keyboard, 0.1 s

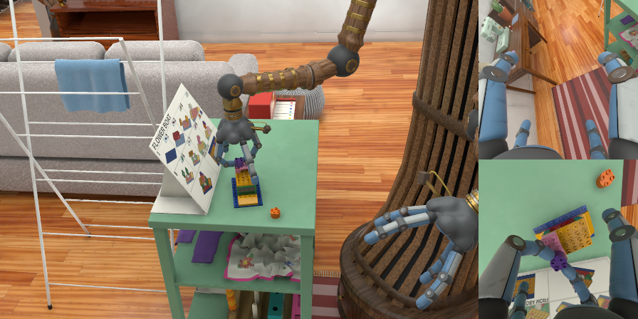R -70 1011 1433, 3 100 -5, -91 0 -42, 26, tips 0 -23 161, 117 0 177, 0 23 162, -116 0 176. L 287 827 789, -75 65 -7, -16 -8 98, 195, tips 0 110 179, 110 0 179, 0 -110 179, -110 0 179. Base. Camera 1869, -4 57 82, 100 7 0

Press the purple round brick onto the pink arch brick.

R> f2 x15 thumb 0 2 -2 middle 0 -4 -3
